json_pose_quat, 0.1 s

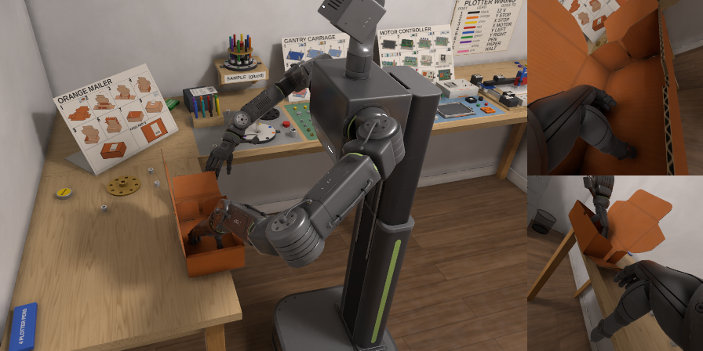R 384 -263 894, 23 25 -94, 62 71 34, 77, tips 13 -10 103, 18 80 105, 3 78 105, -11 81 102, -23 80 89. L 466 42 864, 1 0 -100, -68 74 -1, 72, tips 12 2 104, 18 -82 105, 3 -82 105, -10 -82 102, -24 -82 89. Base. Camera 522 986 1769, -19 -80 -57, -98 22 1
{"right": {"position": [0.384, -0.263, 0.894], "rotation": [0.063, 0.348, 0.921, 0.160], "gripper": 0.077, "thumb": [0.013, -0.010, 0.103], "index": [0.018, 0.080, 0.105], "middle": [0.003, 0.078, 0.105], "ring": [-0.011, 0.081, 0.102], "little": [-0.023, 0.080, 0.089]}, "left": {"position": [0.466, 0.042, 0.864], "rotation": [0.006, -0.362, 0.932, -0.005], "gripper": 0.072, "thumb": [0.012, 0.002, 0.104], "index": [0.018, -0.082, 0.105], "middle": [0.003, -0.082, 0.105], "ring": [-0.010, -0.082, 0.102], "little": [-0.024, -0.082, 0.089]}, "base": [0.000, 0.000, 0.000]}

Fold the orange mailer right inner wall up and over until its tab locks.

{"right": {"position": [0.391, -0.239, 0.930], "rotation": [0.053, 0.296, 0.940, 0.163], "gripper": 0.065, "thumb": [0.013, 0.001, 0.104], "index": [0.018, 0.077, 0.105], "middle": [0.003, 0.077, 0.105], "ring": [-0.011, 0.077, 0.102], "little": [-0.023, 0.079, 0.090]}, "left": {"position": [0.465, 0.043, 0.855], "rotation": [-0.003, -0.360, 0.933, 0.008], "thumb": [0.011, 0.002, 0.104], "index": [0.018, -0.081, 0.105], "middle": [0.004, -0.084, 0.107], "ring": [-0.010, -0.081, 0.102]}}
